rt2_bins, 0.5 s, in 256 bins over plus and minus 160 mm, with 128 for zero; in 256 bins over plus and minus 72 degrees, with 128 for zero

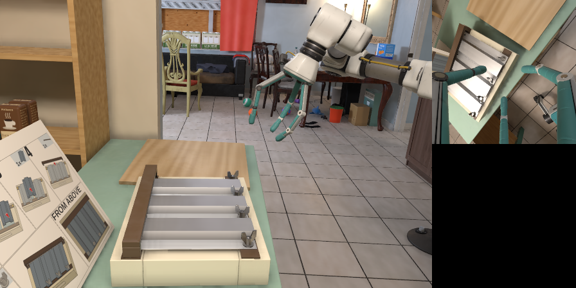R 561 -62 224, 41 10 -91, -88 -20 -42, 80, tips 0 -47 199, 40 23 199, -40 23 199. Base. Camera 517 854 483, 18 -93 -32, -98 -21 4

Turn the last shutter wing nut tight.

1 128 128 128 128 128 128 138 128 128 128 128 128 128 128 128 128 128 128 128
